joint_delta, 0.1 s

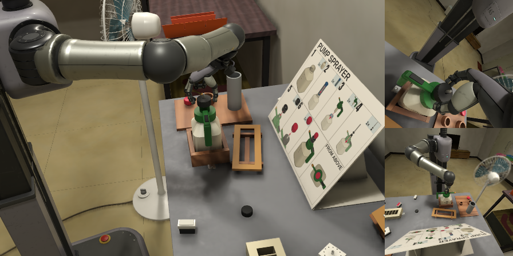R joints 92 39 75 81 -56 -88 -112, 460 -113 193, 7 -4 -100, -86 50 -8, 49, tips 13 8 105, 20 70 105, 5 70 105, -8 34 55. Torso joints 847. Base. Camera 131 -1023 796, 24 77 -59, 93 -35 -8

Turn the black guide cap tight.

R501500500501501500502484t500510500i500496500m500493500r500500499
